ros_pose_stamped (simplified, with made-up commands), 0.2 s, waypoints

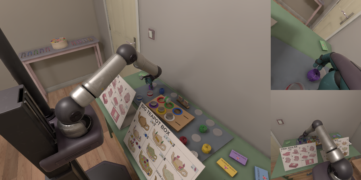R 655 286 94, 9 4 -100, 20 98 5, 59, tips 15 10 124, 24 84 126, 6 84 126, -10 40 66, -21 39 59. Base. Camera 113 -509 816, 36 70 -62, 86 -50 -7
pose: {position: {x: 0.6548, y: 0.2864, z: 0.0945}, orientation: {x: 0.102, y: 0.994, z: 0.022, w: 0.042}}
gripper: {position: 0.0591}
thumb: {thumb_x: 0.0148, thumb_y: 0.0098, thumb_z: 0.1245}
index: {index_x: 0.0240, index_y: 0.0837, index_z: 0.1258}
middle: {middle_x: 0.0057, middle_y: 0.0842, middle_z: 0.1258}
ring: {ring_x: -0.0101, ring_y: 0.0402, ring_z: 0.0659}
little: {little_x: -0.0212, little_y: 0.0392, little_z: 0.0593}
base: {forward: 0.0000, left: 0.0000, turn_left: 0.000}

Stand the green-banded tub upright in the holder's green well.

pose: {position: {x: 0.6873, y: 0.2882, z: 0.0832}, orientation: {x: 0.315, y: 0.942, z: -0.005, w: 0.113}}
gripper: {position: 0.0594}
thumb: {thumb_x: 0.0146, thumb_y: 0.0091, thumb_z: 0.1244}
index: {index_x: 0.0239, index_y: 0.0838, index_z: 0.1258}
middle: {middle_x: 0.0057, middle_y: 0.0843, middle_z: 0.1258}
ring: {ring_x: -0.0102, ring_y: 0.0401, ring_z: 0.0657}
little: {little_x: -0.0210, little_y: 0.0391, little_z: 0.0576}
base: {forward: 0.0003, left: 0.0003, turn_left: 0.000}
